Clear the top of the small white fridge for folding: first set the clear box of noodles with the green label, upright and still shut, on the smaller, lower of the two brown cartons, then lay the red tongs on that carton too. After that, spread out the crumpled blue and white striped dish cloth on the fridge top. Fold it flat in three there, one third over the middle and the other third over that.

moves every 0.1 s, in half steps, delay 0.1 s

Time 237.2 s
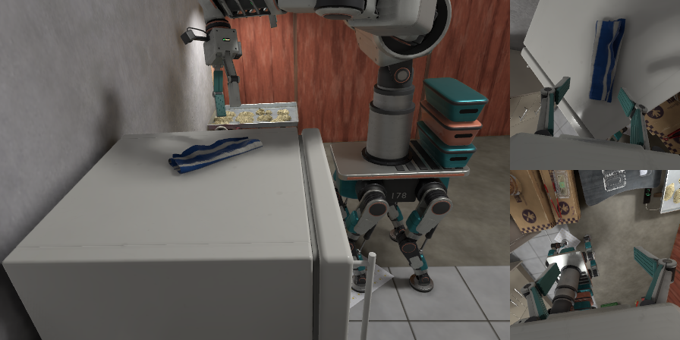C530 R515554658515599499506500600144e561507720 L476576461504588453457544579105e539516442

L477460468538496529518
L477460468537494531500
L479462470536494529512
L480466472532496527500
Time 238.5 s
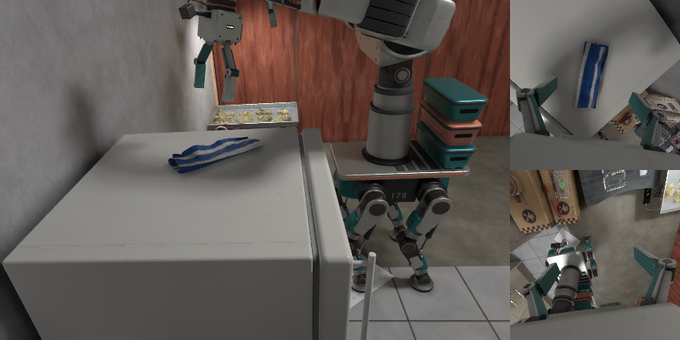C530 R515554658515599499506500600144e561507720 L469565452479597487447500585141e557525427

L449590487516498475460
L449594487516498473460
L453588490516498475460
L466572493512500483460
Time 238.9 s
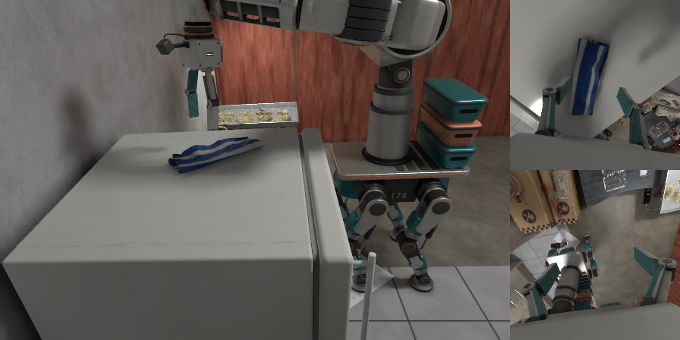C530 R515554658515599499506500600144e561507720 L461580449494600496446500584087e548528432

L478556496507500491460e468514525
L488544497502500496460
L494540497500500500460
L498544500500500500482
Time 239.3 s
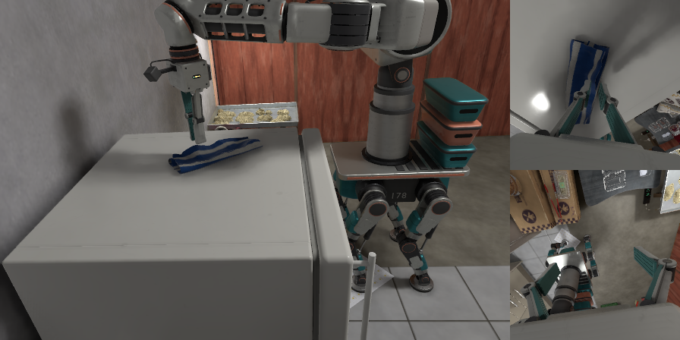C530 R515554658515599499506500600144e561507720 L457590449500600500446500584009e540531438

L498546500
L500542500
L500538500
L500526500
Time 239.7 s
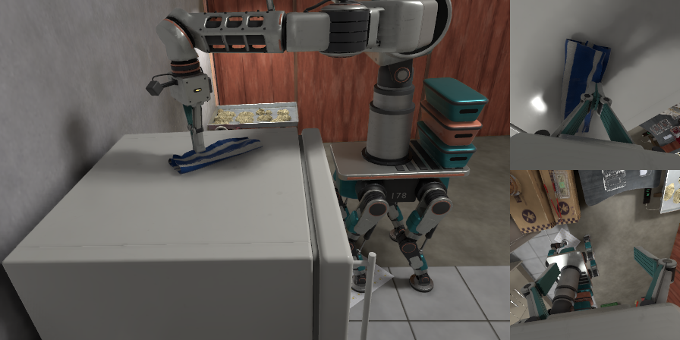C530 R515554658515599499506500600144e561507720 L457597449501600500446500584000e540534438

L500512500
L500488500
L500470500
L500452500
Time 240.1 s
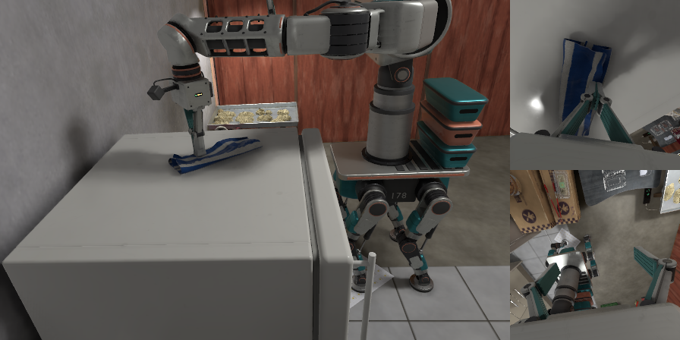C530 R515554658515599499506500600144e561507720 L457599449500600500446500584000e540535437

L504442500500500502512
L510440501498498502500
L514440499495498506540
L526434502491496511540
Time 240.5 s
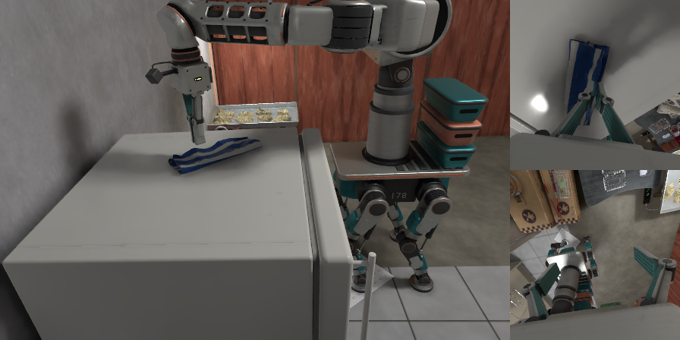C530 R515554658515599499506500600144e561507720 L458589449499600500446500584016e541532437

L538422501486494519540
L550410502484492525540e573468452
L554404503484492527540
L548416502486492521540
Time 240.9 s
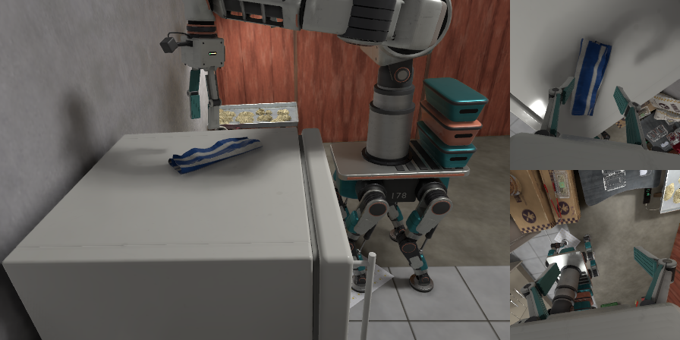C530 R515554658515599499506500600144e561507720 L463578449490599493443500583084e549528431

L538434503489494515540
L522462502493496509529
L512482501
hold
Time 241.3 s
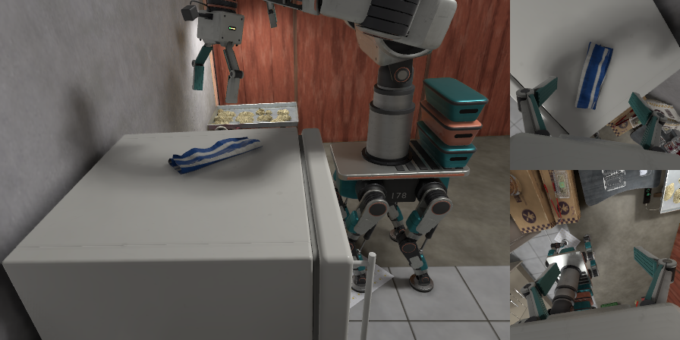C530 R515554658515599499506500600144e561507720 L470565450479597485440500580141e558524427

hold
hold
hold
hold
